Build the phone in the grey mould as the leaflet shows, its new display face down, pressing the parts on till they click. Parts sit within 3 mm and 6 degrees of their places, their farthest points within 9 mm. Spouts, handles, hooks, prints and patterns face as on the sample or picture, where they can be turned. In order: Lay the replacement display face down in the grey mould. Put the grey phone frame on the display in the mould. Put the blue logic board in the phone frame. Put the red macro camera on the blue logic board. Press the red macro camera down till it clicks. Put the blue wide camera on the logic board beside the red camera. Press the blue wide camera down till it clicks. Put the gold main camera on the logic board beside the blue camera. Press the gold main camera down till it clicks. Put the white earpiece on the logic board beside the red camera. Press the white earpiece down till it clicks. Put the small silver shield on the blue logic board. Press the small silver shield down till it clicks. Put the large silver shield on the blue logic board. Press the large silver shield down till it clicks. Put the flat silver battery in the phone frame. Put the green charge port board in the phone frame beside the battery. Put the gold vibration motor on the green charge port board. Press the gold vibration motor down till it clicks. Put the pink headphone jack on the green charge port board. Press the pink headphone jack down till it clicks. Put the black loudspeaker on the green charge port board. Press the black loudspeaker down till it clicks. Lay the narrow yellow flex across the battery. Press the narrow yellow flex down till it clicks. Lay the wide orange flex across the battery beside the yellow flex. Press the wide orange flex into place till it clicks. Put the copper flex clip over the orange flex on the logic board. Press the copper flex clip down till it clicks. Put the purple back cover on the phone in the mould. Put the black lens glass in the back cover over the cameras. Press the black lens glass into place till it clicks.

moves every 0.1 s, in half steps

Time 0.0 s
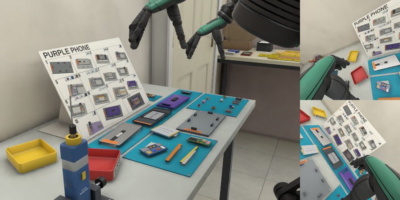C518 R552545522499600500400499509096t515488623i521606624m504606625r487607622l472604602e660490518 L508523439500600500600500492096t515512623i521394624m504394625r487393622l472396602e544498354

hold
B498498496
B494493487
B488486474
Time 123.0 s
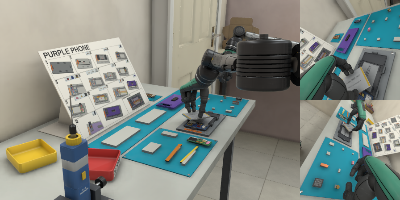C518 R583582570500600501429501430007t517531606i518563608m506543574r490540566l478539560e673545557 L542588498499600500544501410041t514482624i523427625m506424625r490457556l478458551e555526392

L526506518500460500500e502498534
L522506515500458500500e503498539
L519506514500458500500e503502537
L517508512500458500500e505506539
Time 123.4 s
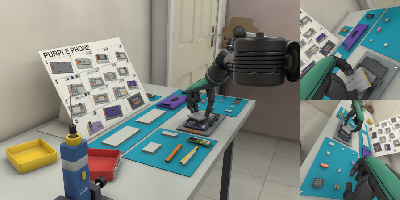C518 R583582570500600501429501430007t517531606i518563608m506543574r490540566l478539560e673545557 L546590501499600500568501427041t514482624i523427625m506424625r490457556l478458551e555527399

L514508510500460500500
L510508507500460500500
L507508504500466500500
L504506501499474502500
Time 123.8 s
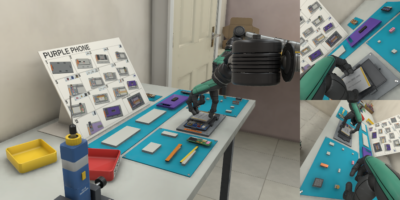C518 R583582570500600501429501430007t517531606i518563608m506543574r490540566l478539560e673545557 L549592503499600500585501447041t514482624i523427625m506424625r490457556l478458551e556528406

L502504501500484500500
hold
hold
hold
L499502497
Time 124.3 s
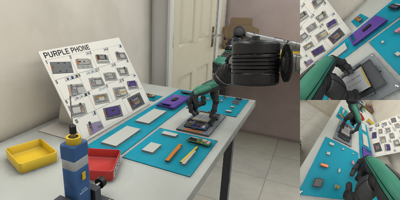C518 R583582570500600501429501430007t517531606i518563608m506543574r490540566l478539560e673545557 L549592503499600500589501453041t514482624i523427625m506424625r490457556l478458551e557529408

L499504497
L501506498
L500504500499500502500
L500504500
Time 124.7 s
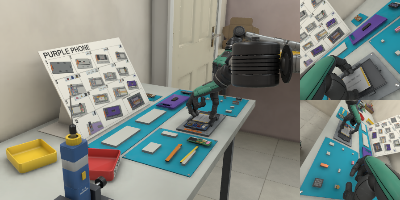C518 R583582570500600501429501430007t517531606i518563608m506543574r490540566l478539560e673545557 L549593503499600500588501453041t514482624i523427625m506424625r490457556l478458551e557530408

L500502500
hold
L500502500
Lt502488498i500504499m500505498r500501502l500501501
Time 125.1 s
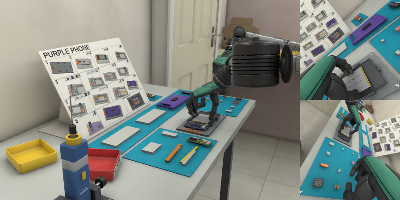C518 R583582570500600501429501430007t517531606i518563608m506543574r490540566l478539560e673545557 L549594503498600500588501453041t514482624i523427625m506424625r490457556l478458551e557530408

Lt501497499i500498500m500500499r500502506l501502505
Lt501503500i500494500m500497500r500501506l501502508
L500500500t501504500i500494500m500496500r500502508l501502506
Lt501505500i500494500r500501505l500501504
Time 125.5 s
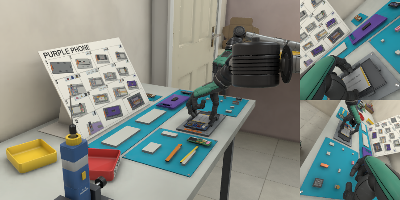C518 R583582570500600501429501430007t517531606i518563608m506543574r490540566l478539560e673545557 L549594503498600500588501453045t514483624i523422625m506422625r490459563l479461557e557530408

Lt501505500m500499500r500501503l500500502
Li500499500r500500501
Lt501503500i500501500
Lt500500501
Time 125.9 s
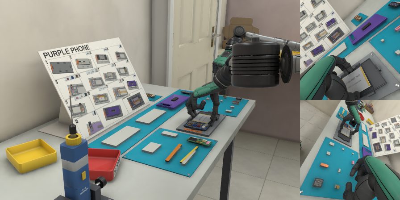C518 R583582570500600501429501430007t517531606i518563608m506543574r490540566l478539560e673545557 L549594503498600500588501453052t515487624i523420625m506421625r490460566l479461559e557530408

hold
L500496500t500498500
L500490500
L500480500
L501476498
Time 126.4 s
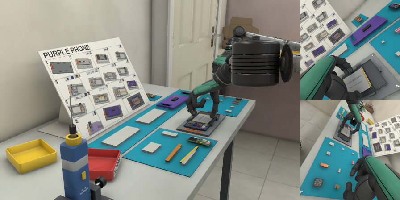C518 R583582570500600501429501430007t517531606i518563608m506543574r490540566l478539560e673545557 L549591503498600500588501453050t516486624i523421625m506421625r490460566l479461559e557529408

L501478498
L500486500
L502492501e499490502
hold
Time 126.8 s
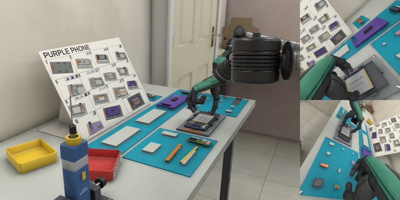C518 R583582570500600501429501430007t517531606i518563608m506543574r490540566l478539560e673545557 L549589503498600500589502453050t516486624i523421625m506421625r490460566l479461559e557528408

hold
L500500500
hold
Lt499501501i500498501m500501500
Lt499506501i498492502m499510497
Lt499515501i495483501m499528479
